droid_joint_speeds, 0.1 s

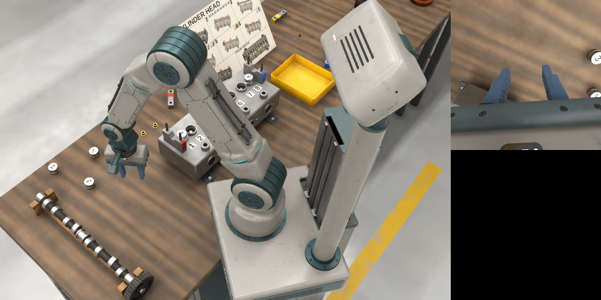R joints 34 24 -1 129 1 28 -107, 372 -220 159, -1 0 -100, 94 -33 -1, 45. Torso joints 594. Base. Camera 278 610 1312, -13 -59 -80, -98 22 0

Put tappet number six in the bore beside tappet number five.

[0.26, 0.27, -0.03, -0.39, 0.03, 0.12, -0.11, 0.59, 0.000, 0.001, 0.000, -0.01]
